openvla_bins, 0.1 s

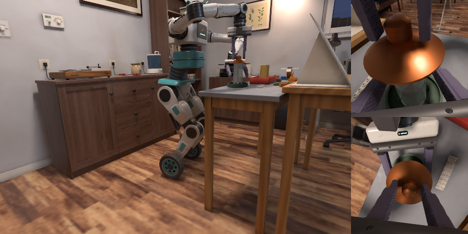R 373 -352 1198, 4 97 24, 94 5 -34, 48. L 374 -247 1204, -7 67 -74, -99 1 10, 86. Base. Camera 872, -3 -97 -24

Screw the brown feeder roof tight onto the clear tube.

127 119 126 128 128 128 95 129 123 137 128 128 128 171 128 128 128
